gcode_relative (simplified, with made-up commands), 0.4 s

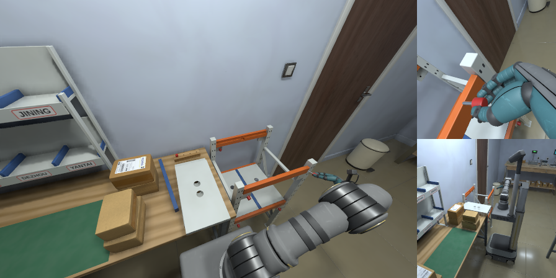R 246 -517 137, 83 40 -40, 22 -88 -43, 12, tips 13 25 104, 18 50 105, 4 49 106. Base. Camera 20 129 711, 74 -25 -63, -33 -94 0

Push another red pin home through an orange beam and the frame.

G91 G1 X-21.8 Y-14.7 Z-67.8 A12.5 B0.4 C-10.8 S0.0
M100 (thumb) -1.2 0.5 0.1
